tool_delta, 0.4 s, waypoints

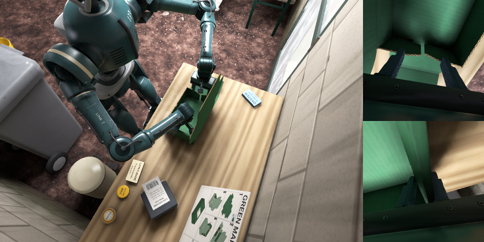R -58 948 419, -36 93 3, -40 -13 -91, 29. L 102 898 609, -1 100 1, -90 -1 43, 70. Base. Camera 1783, 0 90 44, 100 0 0

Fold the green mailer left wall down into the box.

R500503502498500500490 L498502509498500500501 B500500500
